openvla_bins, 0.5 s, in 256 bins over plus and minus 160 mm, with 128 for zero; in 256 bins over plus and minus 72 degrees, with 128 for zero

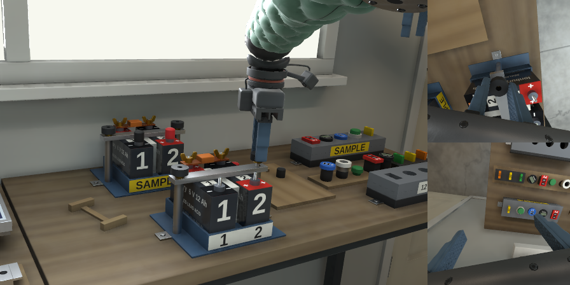R 520 -288 1276, -6 96 29, -63 19 -76, 110. L 83 16 892, -6 95 29, 9 30 -95, 29. Base. Camera 400, 6 -96 -29

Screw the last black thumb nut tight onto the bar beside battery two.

128 128 128 128 128 128 255 127 131 129 126 147 134 2 128 128 128
